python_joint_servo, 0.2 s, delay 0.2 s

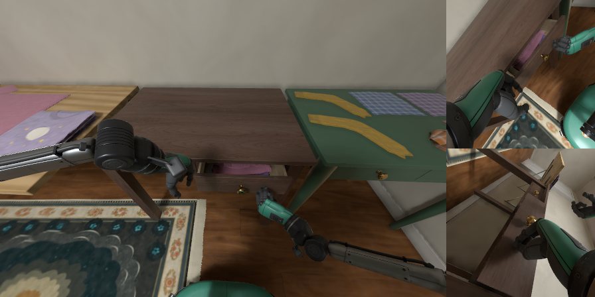R joints 47 62 -91 111 93 36 -127, 481 -134 673, 98 -1 -18, 1 100 -2, 0, tips 16 47 122, 24 48 124, 6 44 121, -10 43 56, -22 42 51. L joints 89 68 -81 138 67 -71 52, 396 130 823, -23 0 -97, -90 38 21, 18, tips 15 -24 124, 15 -70 125, 7 -43 74, -10 -41 66, -21 -39 59. Torso joints 156. Base. Head 3 32. Camera 192 5 1196, 70 4 -72, 5 -100 -1
right.servo_j([0.823, 1.082, -1.588, 1.938, 1.624, 0.630, -2.215])
right.gripper.move(0.000)
right.move_thumb(0.016, 0.047, 0.122)
right.move_index(0.024, 0.048, 0.124)
right.move_middle(0.006, 0.044, 0.121)
right.move_ring(-0.010, 0.043, 0.056)
right.move_little(-0.022, 0.042, 0.051)
left.servo_j([1.552, 1.190, -1.413, 2.413, 1.169, -1.238, 0.900])
left.gripper.move(0.018)
left.move_thumb(0.015, -0.024, 0.124)
left.move_index(0.015, -0.070, 0.125)
left.move_middle(0.007, -0.043, 0.074)
left.move_ring(-0.010, -0.041, 0.066)
left.move_little(-0.021, -0.039, 0.059)
torso.move(0.156)
base.move(0.000, 0.000, 0.000)
head.move(0.052, 0.557)

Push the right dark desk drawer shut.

right.servo_j([0.863, 1.038, -1.556, 1.858, 1.618, 0.585, -2.165])
right.move_thumb(0.021, 0.080, 0.101)
right.move_index(0.018, 0.031, 0.115)
right.move_middle(0.004, 0.032, 0.114)
left.servo_j([1.551, 1.186, -1.414, 2.406, 1.170, -1.237, 0.897])
left.move_index(0.015, -0.071, 0.125)
left.move_ring(-0.010, -0.040, 0.066)
left.move_little(-0.021, -0.039, 0.060)
